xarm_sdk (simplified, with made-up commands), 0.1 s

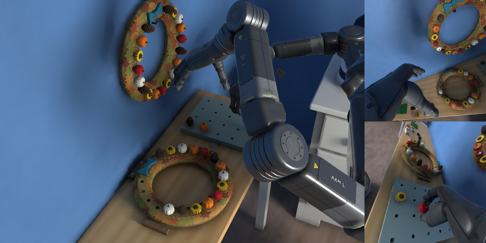R 433 -395 92, 0 0 -100, 64 77 0, 22, tips 15 30 124, 24 67 125, 7 67 126, -10 40 63, -21 39 57. L 500 -13 482, 0 0 -100, -100 0 0, 96, tips 15 12 123, 21 -106 124, 4 -106 125, -13 -107 122, -28 -104 102. Base. Camera 315 853 1139, 21 -72 -66, -97 -23 -5
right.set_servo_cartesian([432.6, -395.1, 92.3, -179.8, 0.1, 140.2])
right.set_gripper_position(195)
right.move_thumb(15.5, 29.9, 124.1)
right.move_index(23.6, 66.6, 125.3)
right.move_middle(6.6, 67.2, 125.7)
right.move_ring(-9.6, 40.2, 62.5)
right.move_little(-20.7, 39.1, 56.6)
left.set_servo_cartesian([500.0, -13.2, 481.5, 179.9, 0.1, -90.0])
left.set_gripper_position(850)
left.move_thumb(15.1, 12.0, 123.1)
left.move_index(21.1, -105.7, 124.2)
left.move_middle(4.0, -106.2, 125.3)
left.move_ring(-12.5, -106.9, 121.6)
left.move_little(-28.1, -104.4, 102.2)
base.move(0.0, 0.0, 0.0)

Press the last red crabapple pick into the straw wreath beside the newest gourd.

right.set_servo_cartesian([451.9, -353.7, 111.6, -179.8, 0.0, 140.3])
right.set_gripper_position(60)
right.move_thumb(17.7, 54.1, 115.1)
right.move_index(21.7, 53.8, 121.7)
right.move_middle(5.5, 53.5, 120.0)
right.move_ring(-9.7, 40.3, 59.8)
right.move_little(-20.5, 39.6, 55.0)
left.set_servo_cartesian([500.2, -13.0, 481.4, 179.9, 0.1, -90.0])
base.move(0.0, -0.1, 0.0)
